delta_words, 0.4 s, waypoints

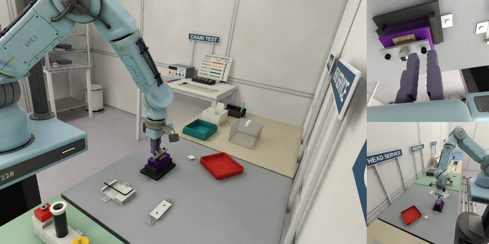R -61 395 660, 0 100 -1, -53 0 -85, 12. Camera 498, 4 39 92, 99 -10 0

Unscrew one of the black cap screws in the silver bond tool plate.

R left 2 away 4 cw 53
